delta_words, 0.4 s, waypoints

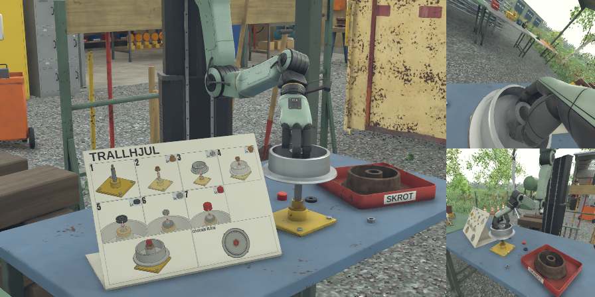R 201 433 1558, 0 100 0, -7 0 -100, 42, tips 19 25 148, 31 86 150, 7 86 150, -13 52 67. Base. Camera 614, 0 25 97, 100 0 0

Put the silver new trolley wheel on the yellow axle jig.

R left 1 down 38 away 1 tipaway 0 close 15t502539487i498479494m500480492r500500500 B500500500
